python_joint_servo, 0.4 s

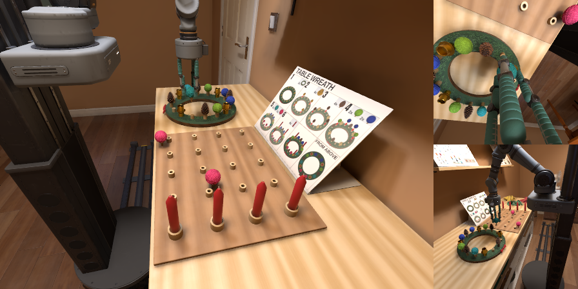R joints -90 88 42 115 -8 26 23, 401 163 155, 0 -1 -100, -46 -89 1, 43. Torso joints 886. Base. Camera 309 -669 457, 20 80 -56, 97 -23 3
arm.servo_j([-1.565, 1.542, 0.740, 2.012, -0.135, 0.451, 0.409])
arm.gripper.move(0.043)
torso.move(0.886)
base.move(0.000, 0.000, 0.000)

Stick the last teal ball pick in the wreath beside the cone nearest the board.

arm.servo_j([-1.573, 1.546, 0.817, 2.002, -0.094, 0.370, 0.416])
arm.gripper.move(0.040)
